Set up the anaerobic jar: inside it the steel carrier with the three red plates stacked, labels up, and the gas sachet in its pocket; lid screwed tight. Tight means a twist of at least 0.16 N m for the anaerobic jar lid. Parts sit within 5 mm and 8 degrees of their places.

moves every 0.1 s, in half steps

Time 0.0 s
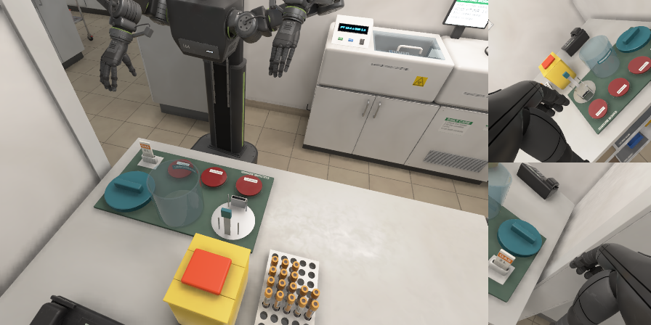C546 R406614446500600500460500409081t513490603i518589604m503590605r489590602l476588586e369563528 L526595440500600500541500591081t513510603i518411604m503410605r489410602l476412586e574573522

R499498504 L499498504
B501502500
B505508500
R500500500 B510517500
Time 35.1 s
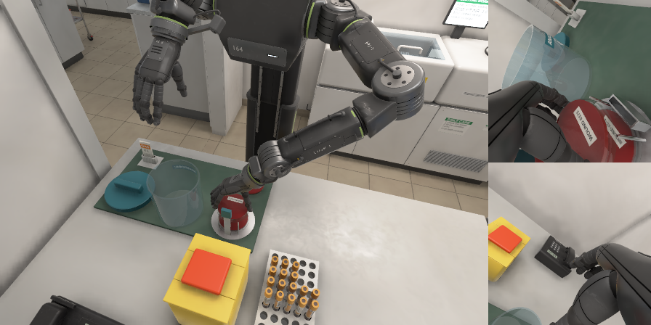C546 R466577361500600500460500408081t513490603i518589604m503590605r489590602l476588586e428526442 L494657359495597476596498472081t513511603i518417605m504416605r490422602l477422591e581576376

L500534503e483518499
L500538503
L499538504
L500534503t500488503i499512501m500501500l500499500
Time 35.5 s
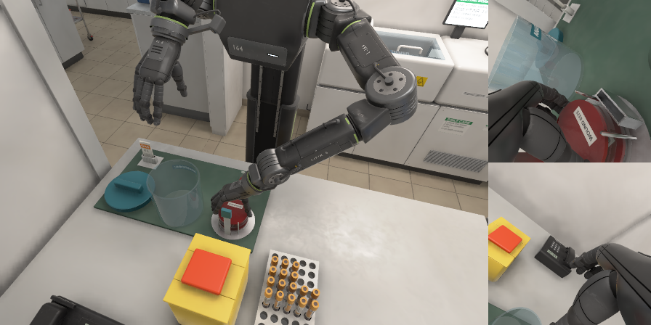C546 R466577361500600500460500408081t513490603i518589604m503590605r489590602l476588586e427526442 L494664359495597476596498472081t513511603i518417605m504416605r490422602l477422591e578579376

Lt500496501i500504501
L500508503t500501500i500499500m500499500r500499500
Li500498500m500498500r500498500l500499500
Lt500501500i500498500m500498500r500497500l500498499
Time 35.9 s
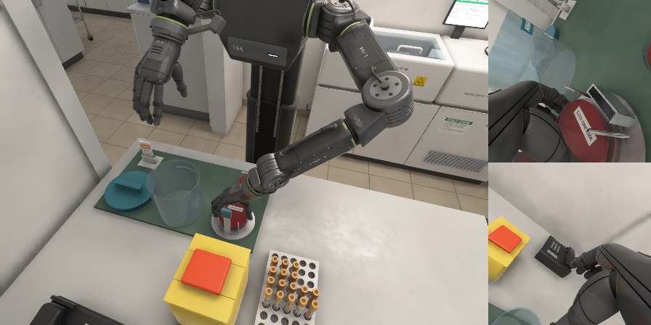C546 R466577361500600500460500408081t513490603i518589604m503590605r489590602l476588586e427526442 L494667359495597476596498472081t513513602i518415605m504415605r490421602l477421590e578581376

Lt500502499i500498500m500497500r500497500l500498499
Lt500504497i500495498m500493498r500493500l500494497
Lt500508495i500488494m500488495r500485496l500487493
Lt500506496r500485496l499485490
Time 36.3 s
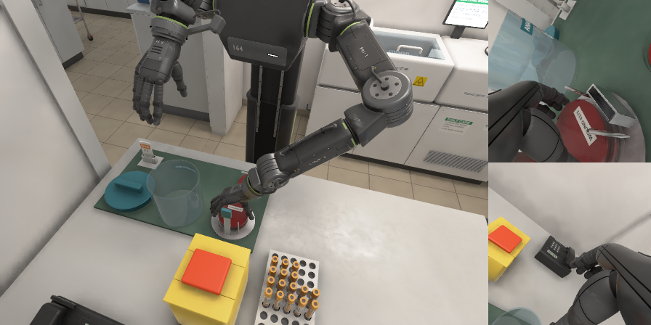C546 R466577361500600500460500408081t513490603i518589604m503590605r489590602l476588586e427526442 L494667359495597476596498472081t513518600i518408603m504407603r489412601l477416588e578581376

Lt500502499i500493496r500489496
hold
Ll499496496
Ll500497498
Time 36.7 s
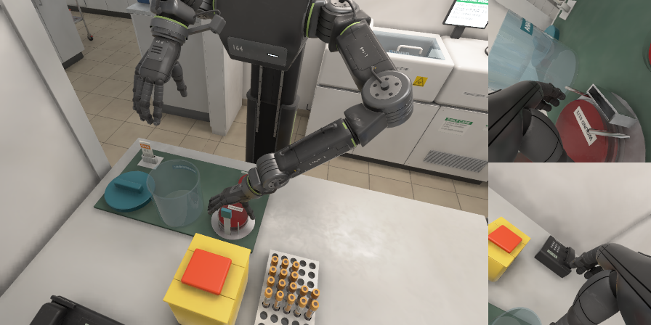C546 R466577361500600500460500408081t513490603i518589604m503590605r489590602l476588586e427526442 L494666359495597476596498472081t513519599i518402599m504401600r489401597l477407582e578581376

Ll500497498
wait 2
Rt500499500i500501500
Rt500494498i500507497m500504498r500502499
Rt499487493i500511494m500511494r500508496l500504497
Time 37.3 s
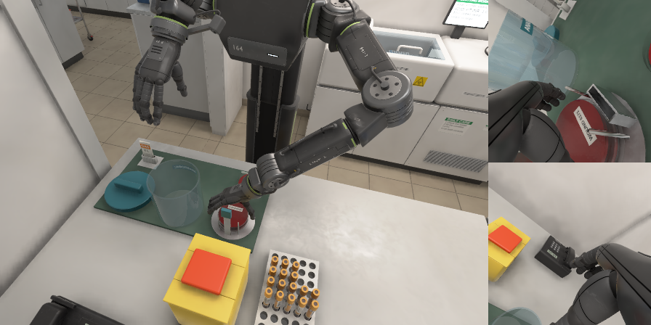C546 R466577361500600500460500408081t512488603i518590604m503591605r489590602l476588586e427526442 L494667359495597476596498472081t513520599i518402599m504401600r489401597l477404580e578581376

Rt500483488i500517489m500514491r500515491l499508494
Rt499486489i500515488m500513490r500515489l498514488
Rt499492492m500509492l498515486
Rt501496496i500505494m500507494r500507494
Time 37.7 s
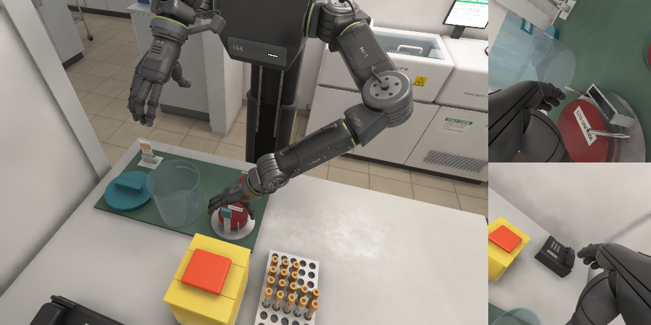C546 R466577361500600500460500408081t511470591i518607593m503606594r489607591l475601575e427526442 L494667359495597476596498472081t513520599i518402599m504401600r489401597l477404580e578581376

Ri500503497l499505494
Rr500503498
R499502507503502497500t500505505i500494505m500494505r500495504l501496505 L499492504
R500510516506504492500t500510509i500489509m500489509r500490508l502495506 L499478504
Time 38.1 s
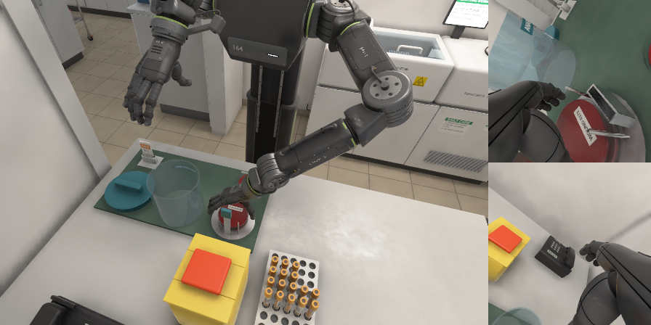C546 R466578361500600501460501408081t513470590i518609591m503609592r489609589l474604571e427526442 L494666359495597476596498472081t513520599i518402599m504401600r489401597l477404580e578581376

R497520529510508485500t500507506i500498501m501500500r500494504 L501456506
R497532542516512477500t500510505i500495502m500498500r500496503l501496504 L502430507500498500500
R494540552518514471500t500498498i500496502m500496503r500497502l501496504 L504426514503488500500e521452499
R495544557522516469500t500498498i500496503m500496503 L510442529507476501500e520460501
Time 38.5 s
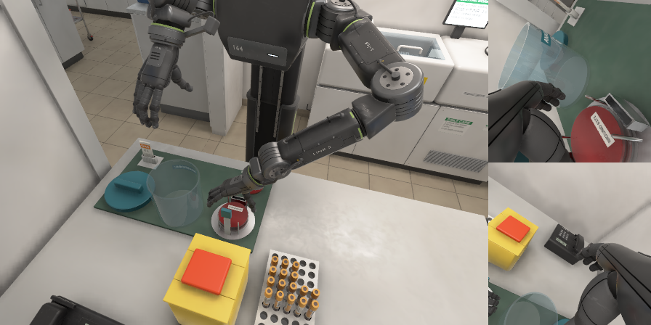C546 R466583367513599508455513412081t513479597i518601596m503603596r489602595l476598578e423528444 L495656360495597476597498474081t513520599i518402599m504401600r489401597l477404580e581575376

R495546557524518468500t500498499m500497503 L514470540510466500500e529484505
R496548559525518466500t500501501 L516490547512460502500e531516509
R498548557525516466500 L518500548513458503500
R498546557524516468500t500502502 L518502548512456504500
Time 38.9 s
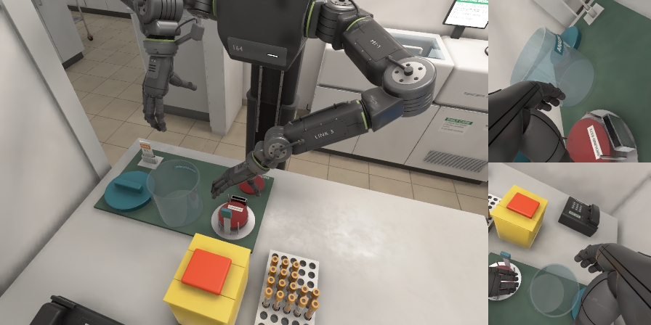C546 R466591377534592520451535420081t513478597i518599598m503600599r489600596l477597579e415534448 L498653367499598482600500497081t513520599i518402599m504401600r489401597l477404580e587575378

R495548557524516468500t500510504i500493503m500496501 L519504546510456503500
R496548559522518466500t500500501i500500501m500499500 L518504545510456503500
R496548559523518465500t500498499i500502499m500501500 L519506543510458503500
R496548559525516466500m500502500e462542531 L516506544510458503500
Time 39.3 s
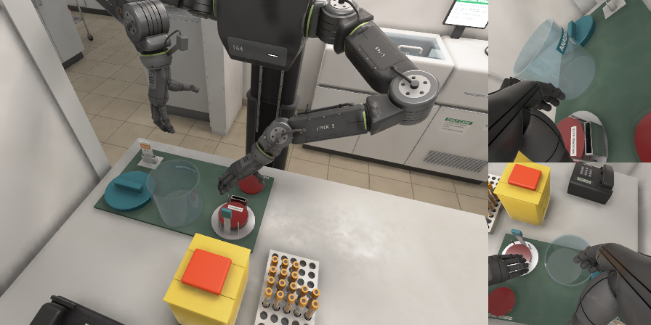C546 R466599388554580527452555432081t513481599i518598599m503599599r489600596l477597579e407542453 L501654375501599488597502523081t513520599i518402599m504401600r489401597l477404580e593584382

R496550559525516466500i500501499 L517510542510458503500
R496550559524516468500 L517512542512458504500
R496550559524518468500 L519514541512458504500
R496550559524516468500 L518516538509458505500
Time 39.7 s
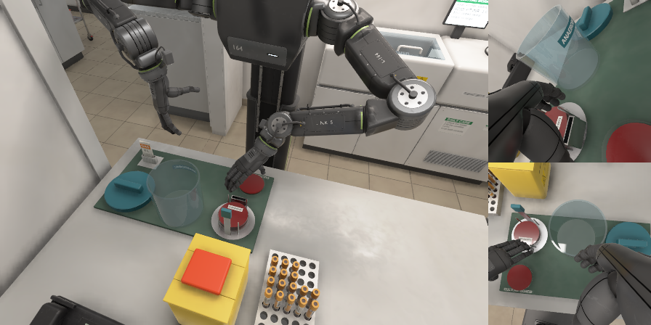C546 R466608398572562531459573446081t513479598i518599598m503600600r489600596l477597579e401550459 L504656383501600496588502548081t513520599i518402599m504401600r489401597l477404580e596591385

R498550560524516468500 L517518537509458505500e502534514
R499550558524516468500 L515522535509458505500e500534513
R499544553521514471500 L515526533511458506500e496536515
R499534543516512477500 L513528531509458508500
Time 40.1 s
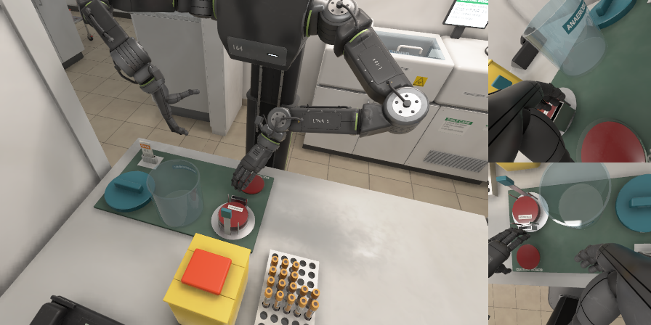C546 R466616408585543531471587461081t513479598i518599598m503600600r489600596l477597579e396559467 L507660389498600502572501569081t513520599i518402599m504401600r489401597l477404580e597597388

R500522528510508485500 L511528527508462506500
R502512517 L510526523505468507500
L507520516503478503500
L505512509502488501500
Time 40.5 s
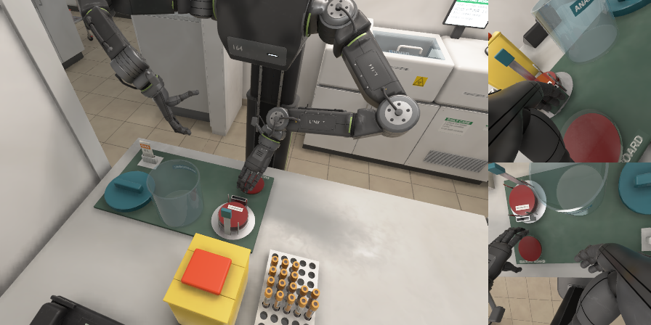C546 R466619411589535529475591466081t513479598i518599598m503600600r489600596l477597579e394562470 L508664393493600504557500583081t513520599i518402599m504401600r489401597l477404580e596603391

R500498500500500500500
hold
L502498501
hold
hold
